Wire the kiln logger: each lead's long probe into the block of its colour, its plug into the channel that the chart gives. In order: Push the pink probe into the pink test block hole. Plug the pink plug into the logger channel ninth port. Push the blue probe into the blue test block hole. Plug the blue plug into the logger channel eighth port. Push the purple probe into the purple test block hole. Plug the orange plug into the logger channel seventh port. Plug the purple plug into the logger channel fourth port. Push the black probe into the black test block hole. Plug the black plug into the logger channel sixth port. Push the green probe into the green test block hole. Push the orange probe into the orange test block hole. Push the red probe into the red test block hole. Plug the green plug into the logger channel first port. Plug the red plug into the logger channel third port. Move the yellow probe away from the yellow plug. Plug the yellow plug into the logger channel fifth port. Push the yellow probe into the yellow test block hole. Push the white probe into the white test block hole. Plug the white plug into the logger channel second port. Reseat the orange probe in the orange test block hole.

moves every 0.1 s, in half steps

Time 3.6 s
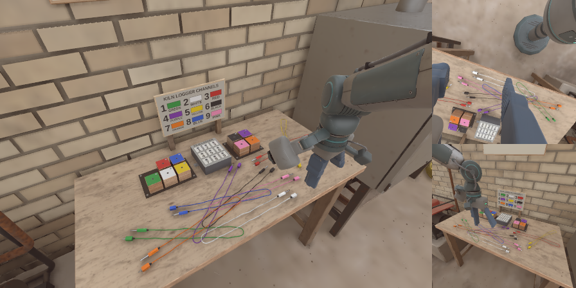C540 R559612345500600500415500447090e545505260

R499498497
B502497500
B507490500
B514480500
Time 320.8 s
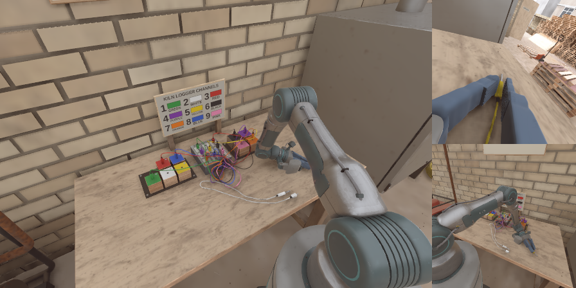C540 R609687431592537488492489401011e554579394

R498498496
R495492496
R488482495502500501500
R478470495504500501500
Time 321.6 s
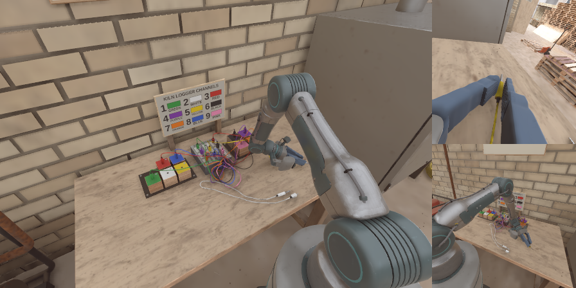C540 R598679430590543492492499400010e547566389

R383456487538506527500
R375458485538508528500
R370462485540512530500
R369464484539512531500
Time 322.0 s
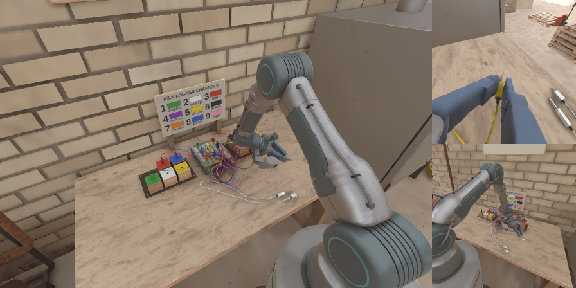C540 R574671428581559503486524404010e536549378

R368464487536514535500
R366466486536516537500
R366468488536518540500
R365470486533518541500
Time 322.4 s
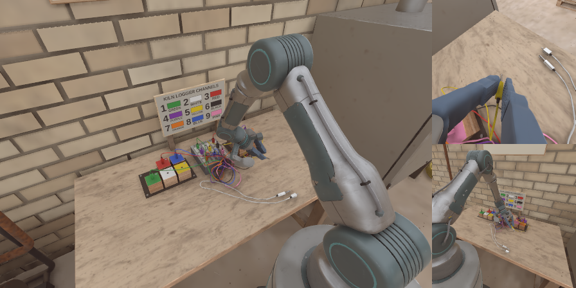C540 R543663425563576515466545417010e529537365

R365470487531520543500
R365472487528522544500
R363474489525522545500
R362474490524524544500
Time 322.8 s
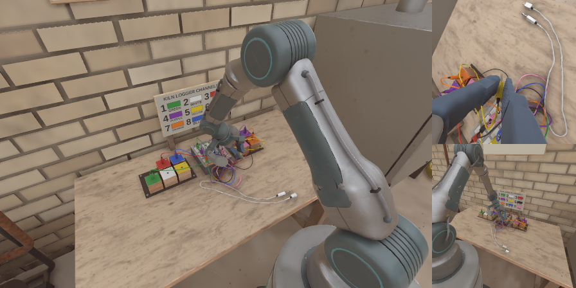C540 R515658423542588524441546434010e525530355

R363474489522526547500
R360474490520526548500
R362476489516526549500
R362478489512528549500
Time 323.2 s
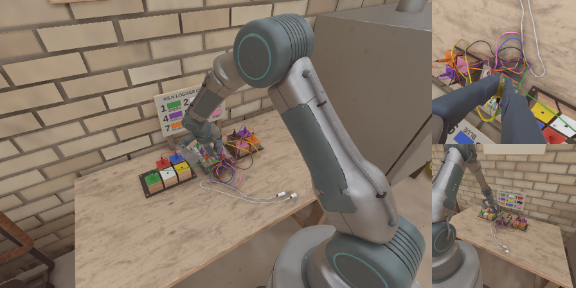C540 R490654421521593531420534451010e521527348

R367482494508528548500
R376484494506528547500
R392488498505524541500
R409492499502520535500
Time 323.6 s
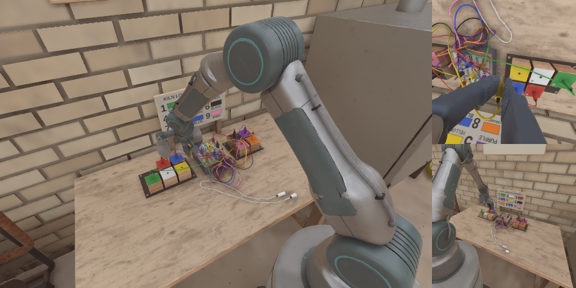C540 R463650419497594535405508470010e516528345

R432500502501514523500
R453504504501508513500
R476504505
R491502504
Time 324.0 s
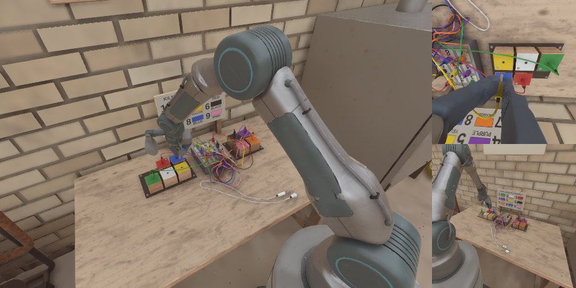C540 R450651420488592536402495479010e513531346

R500500502
R502498500
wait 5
R506498501
hold
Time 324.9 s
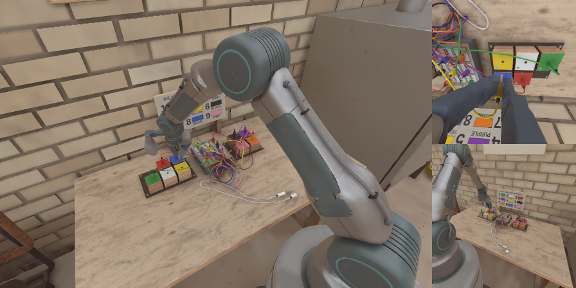C540 R450651420488592536402495479010e512532346

hold
hold
R504502499
R504508499
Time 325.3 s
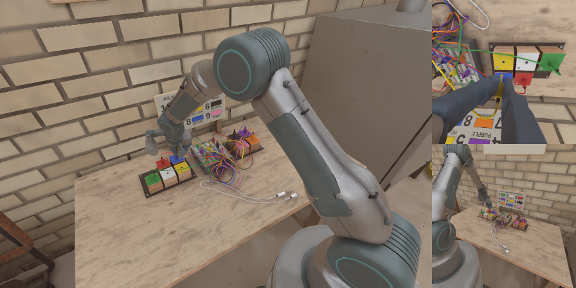C540 R450652421488592536402495479010e513532346

R504520499
R504530499
R504534499
R504528501502500500500
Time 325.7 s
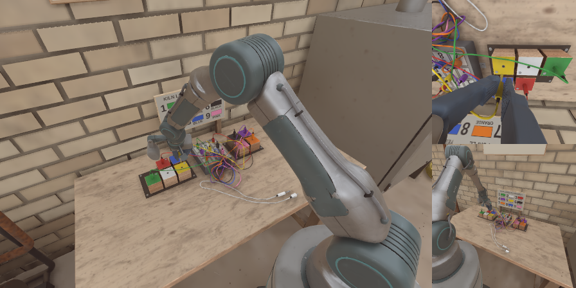C540 R450658421488592536402495479010e511534348

R504516499
R504508499
R502502498
hold
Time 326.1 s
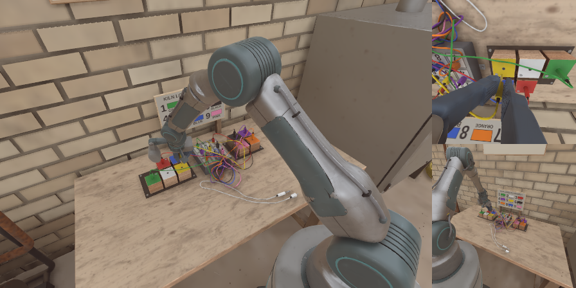C540 R450661421488592537402495479010e510536349

hold
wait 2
R503500497
R501504494
R501512496
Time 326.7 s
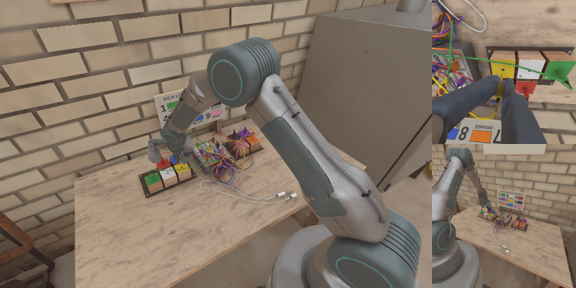C540 R450662420488592537402495479010e510536349

R500518498
R502520498500500500500
R502516498
R502514498
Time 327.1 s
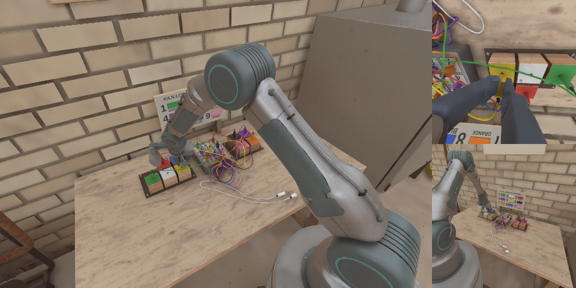C540 R450666420488592537402496479010e508538350

R502514498500500500500
R502514498
R502514498500500500510
R502508498500500500506
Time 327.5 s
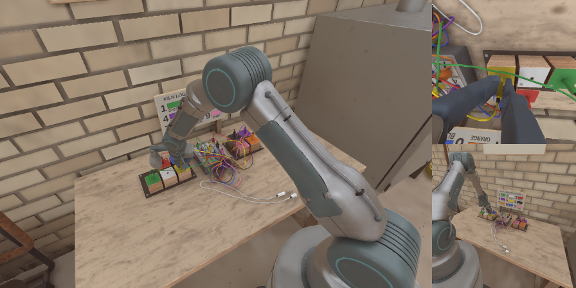C540 R450669420488592537402496479013e507540351

hold
hold
R504496501498500500500
R503492503484500497500
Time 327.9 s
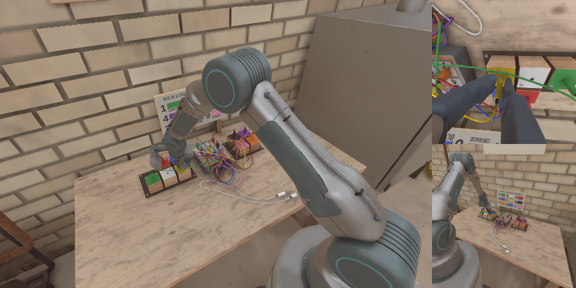C540 R450669420488592536402496479016e507541351

R503486505471498494500
R499482506463498492500
R499482504461498493500
R500484502462498494500
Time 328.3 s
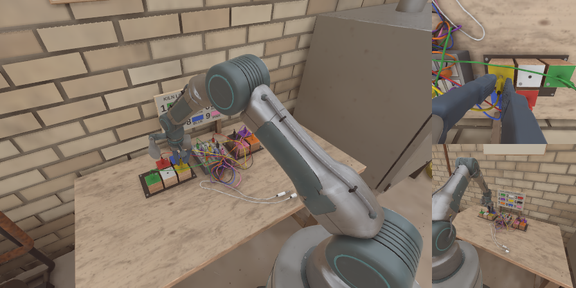C540 R450667421494599510402496479016e508546357

R502486502468498495500
R502490500482498496500
R502494499494500499500
hold
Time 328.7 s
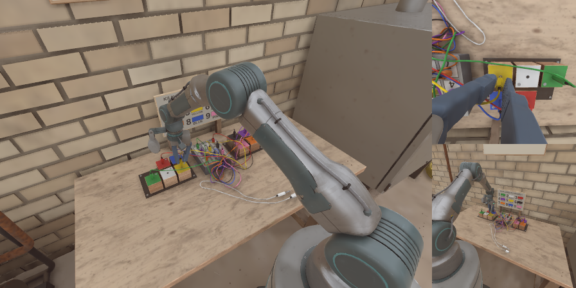C540 R450665422496600499402496479016e507551361

R502496499500500500484
hold
hold
hold
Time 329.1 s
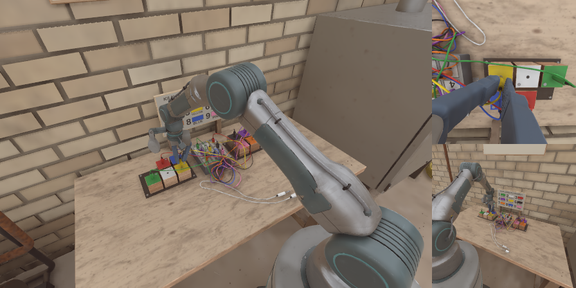C540 R450665422496600499402496478010e507551361

hold
hold
R502502499
R504508499
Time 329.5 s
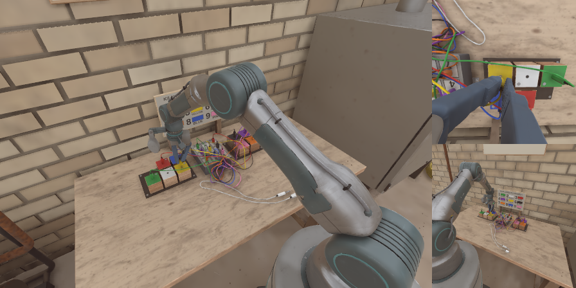C540 R450665422496600499402496478007e507551361

R505516497
R505522497
R507524496
R507524498
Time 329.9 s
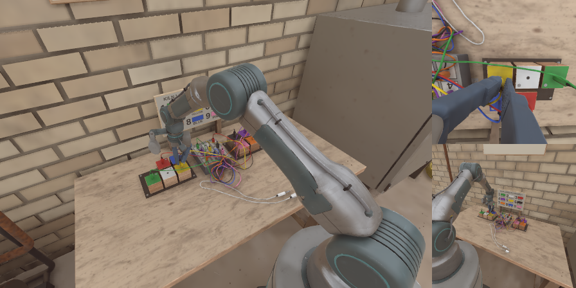C540 R450667421495600500403495478007e507552362

R507532496
R507534496
R507538496
R507536496
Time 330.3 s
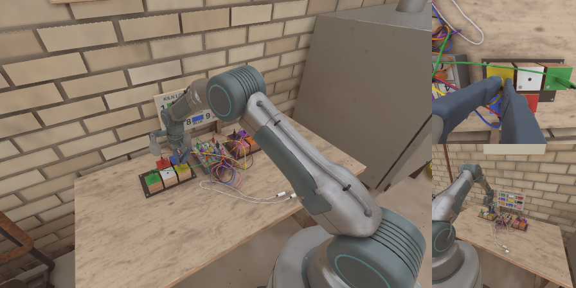C540 R450669421495600500402495478007e507553362

R507534496
R507530496
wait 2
R505516495
R505504497499500498512
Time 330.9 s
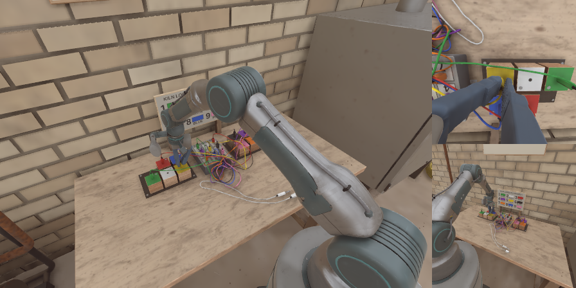C540 R450670421495600500403495478007e507554362

R505502497
hold
hold
R505494497
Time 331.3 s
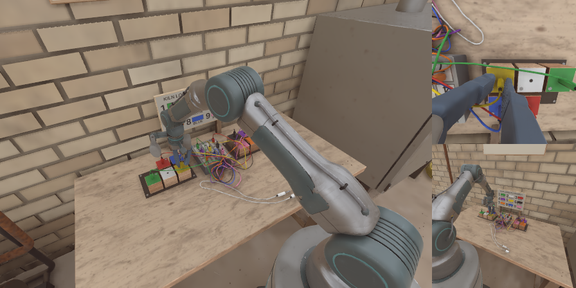C540 R450671421496600499402496478019e507553362

R502488499
R502480499
R500462498
R499446498
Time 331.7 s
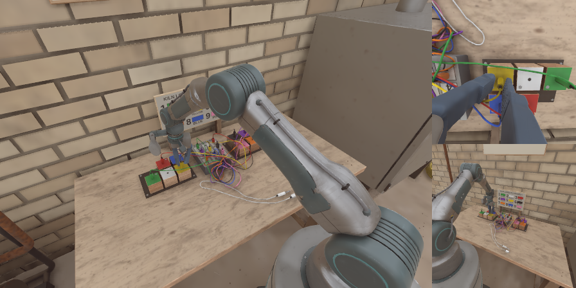C540 R450667421496600499402496478019e507552361

R496424499
R503414497
R518410494500498498500
R540422489502492492500
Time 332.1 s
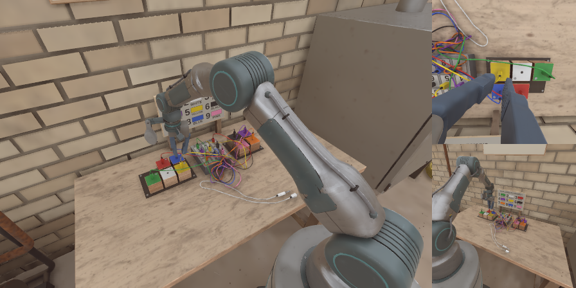C540 R450651421496600500403496478019e511543357

R570454482503480480500
R597488476503468466523
R619512472502460459500
R629520470500458456500
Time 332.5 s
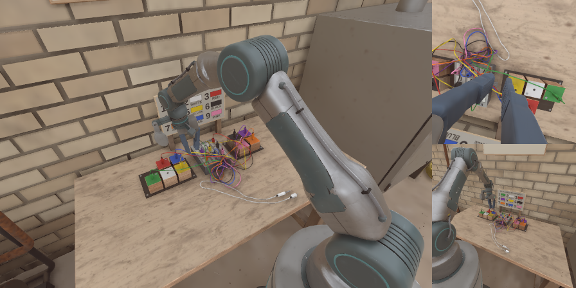C540 R468646416516599503410516459026e514535353

R632522467497458454500
R628524467493458453500
R625526469490458454500
R623528468488458453500
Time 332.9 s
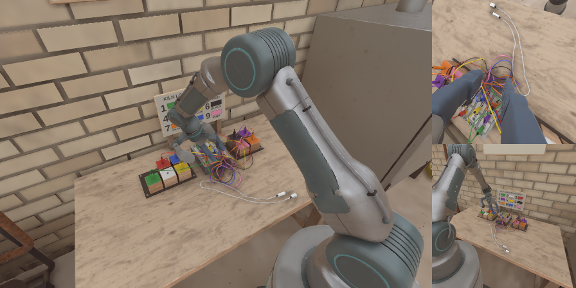C540 R494651410544590509435538435042e516532351

R621528469485458454500
R617528471483460455500
R615528471479462455500
R613528471477462456500
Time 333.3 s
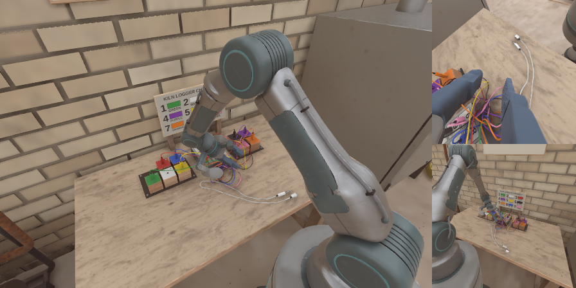C540 R518657405566574515469544416042e515534352

R611530472475462457500
R609532471472462457500
R608532471468464459500
R606534472466466461500
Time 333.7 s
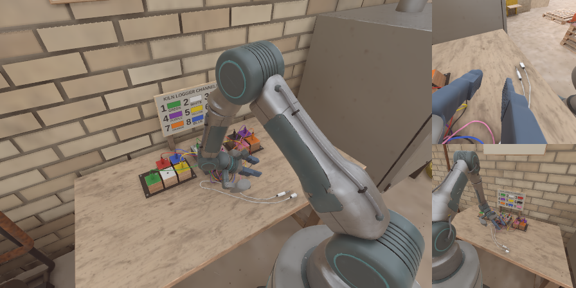C540 R540664399580556522505530405042e513540356

R601534474465468463500
R592536476464470465500
R579534478467476470500
R566532481471480476500
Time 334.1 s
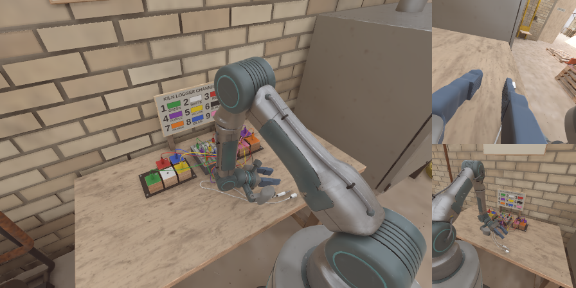C540 R559671394587541528529502404042e512550364

R551528485479488483500
R537526488487494490500
R520518494
R509510495
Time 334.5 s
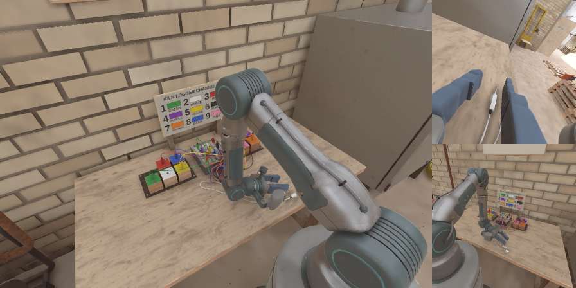C540 R567676392588537529535489407042e512558369

hold
R501500497
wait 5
R499498498
hold
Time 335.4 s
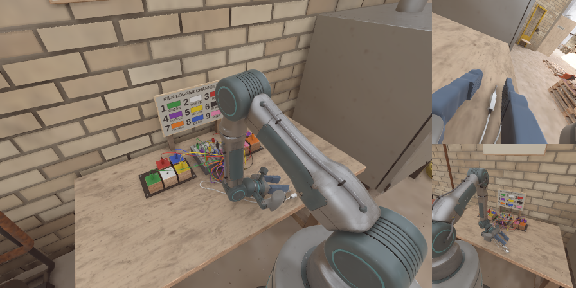C540 R567677392588537528535489407042e512558370

hold
hold
R498506496500498500479
R497514495
R497526495
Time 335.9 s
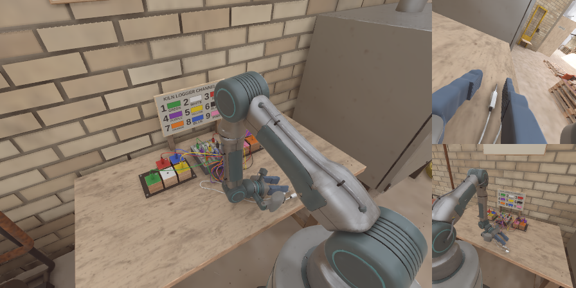C540 R566678392588537529535489407042e511560370

R498534496
R499534498500498500500
R501528497
R501518497
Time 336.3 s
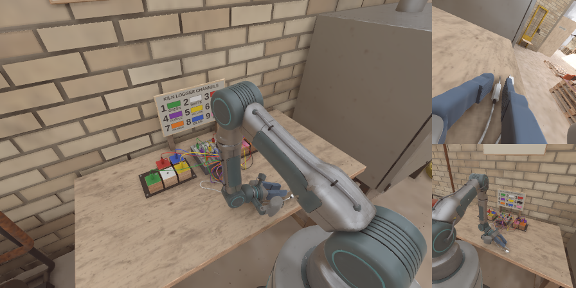C540 R566686391588537530536489407021e509567372

R500510500501500502495
R500506500
R501506497
hold
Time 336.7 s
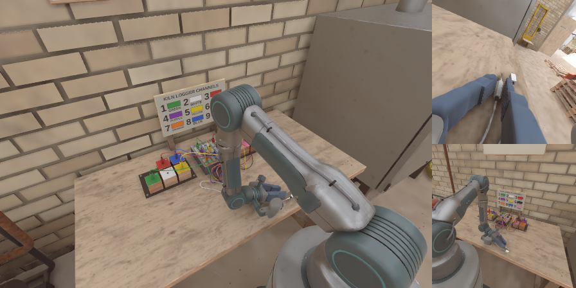C540 R566687392588537530536489407016e508569372

hold
R501502497498500501484
hold
hold
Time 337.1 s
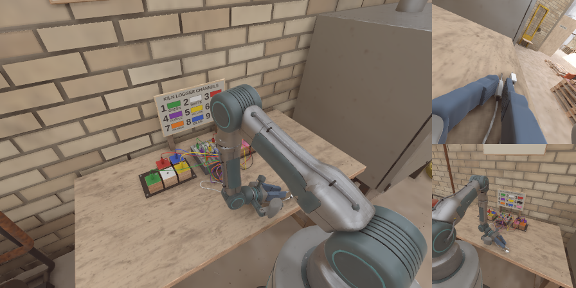C540 R566688392588537530536490407012e508569372

hold
hold
hold
R501498497
R496492497
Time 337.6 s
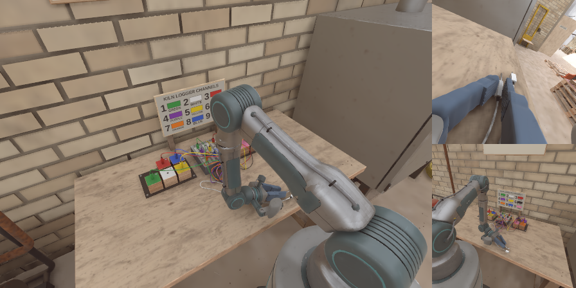C540 R566688392588537530536489407011e508569372

R488484499
R477474502499500498500
R459468507495500498500
R442462508491502500500
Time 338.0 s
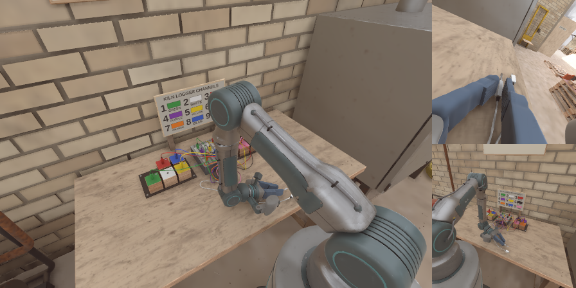C540 R561683392588537529536487408011e507564369

R427460511488504502500
R416458514484506504500
R404458515480508509500
R397460515477510514500
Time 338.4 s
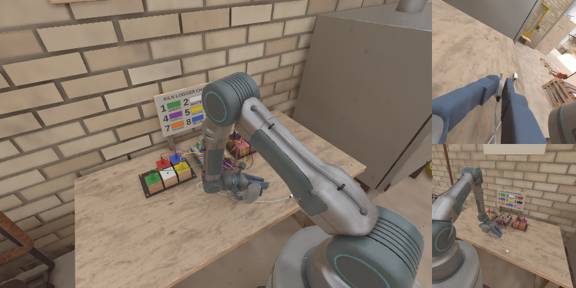C540 R543675395588543521533478408011e504556362

R395462516475510518500
R395462515475510522500
R394464516471508527500
R392466516469504531500
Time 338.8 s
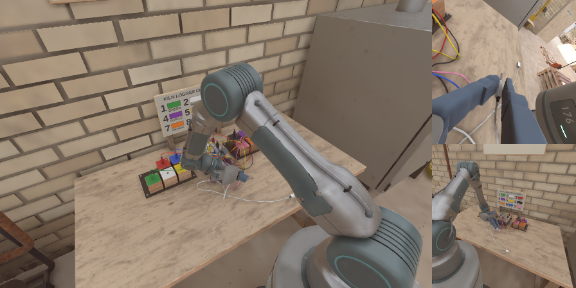C540 R521668399581558506531466411011e505550358

R391468517467502534500
R388468518467500538500
R389468518467496540500
R390470518467494543500
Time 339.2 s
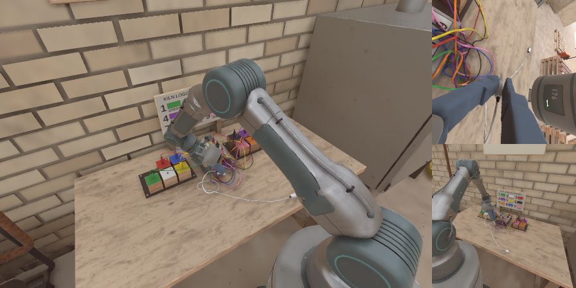C540 R497661402564576491542455421011e506548357

R390472519469490545500
R391474521468486548500
R393474520471482549500
R395474521473480549500
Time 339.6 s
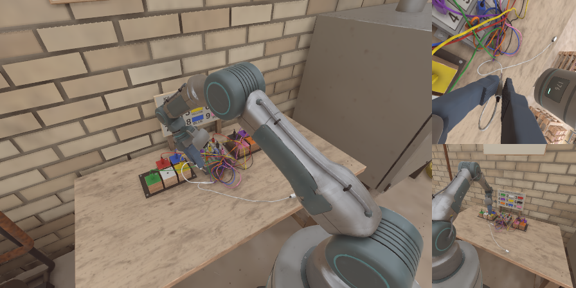C540 R477656406542588478561455435011e506551360

R397476520476478550500
R400480519478476550500
R411482519483476550500
R423486517488476548500
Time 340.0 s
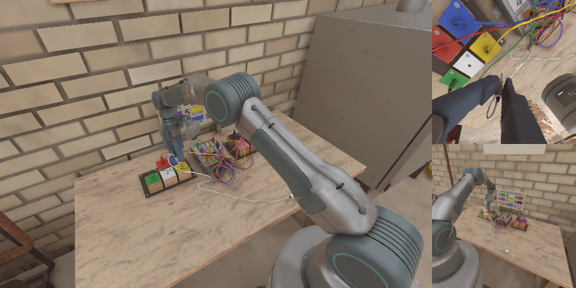C540 R453651410512594467586474456011e505558364

R435490517490478543500
R444496516493482534500
R455502515496490523500
R469504513498496513500
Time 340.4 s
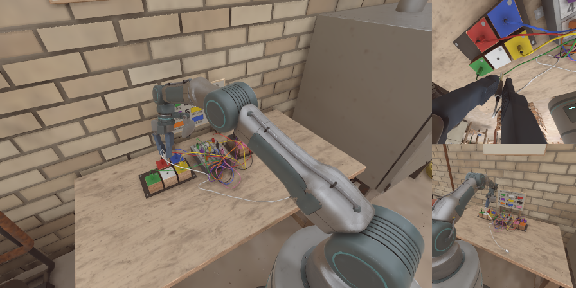C540 R440650414494593463595494469011e505566368

R484504507
R495502504501500502500
hold
hold
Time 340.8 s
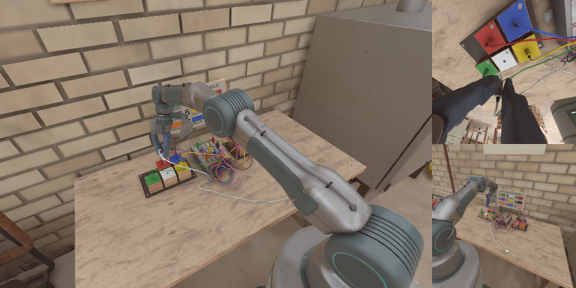C540 R437651415492592462595496470011e504570369

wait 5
R505498496
hold
R506496498
R504496499
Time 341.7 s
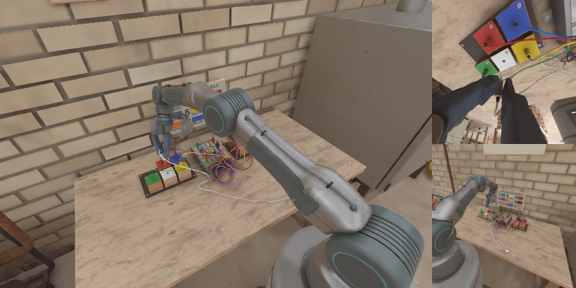C540 R438651415492592462595496470011e504570369

hold
hold
R503502497
R504508499
R504520499
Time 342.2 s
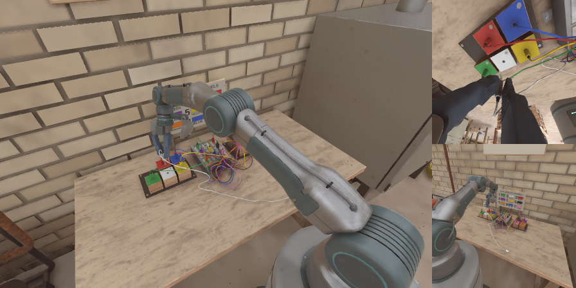C540 R438652415492592462595496470011e504570369

R504528499
R506532498
R506528498
R504518499500500500500
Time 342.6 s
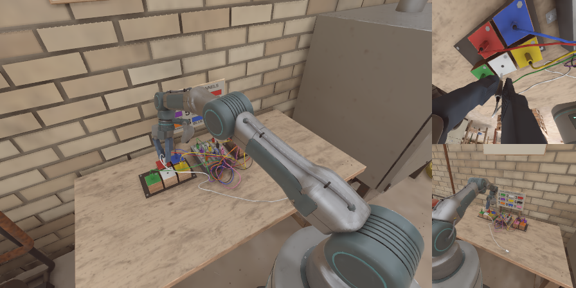C540 R438659415492592462595496470011e503573370

R504508499
hold
hold
hold
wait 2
